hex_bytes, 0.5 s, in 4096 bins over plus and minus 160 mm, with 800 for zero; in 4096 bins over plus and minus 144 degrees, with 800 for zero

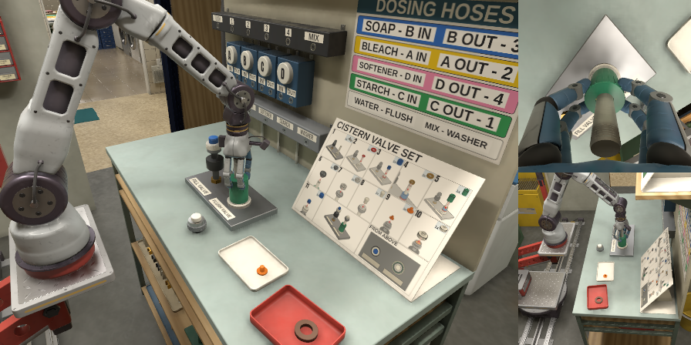R -60 520 883, 0 100 0, -22 -1 -98, 36, tips 19 -26 145, 18 26 146, -18 27 146, -18 -27 146. Camera 621, 0 49 87, 100 0 0

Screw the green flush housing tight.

8028028008008008009F38095F28DA7F3AC19787F3AC29727F355695C
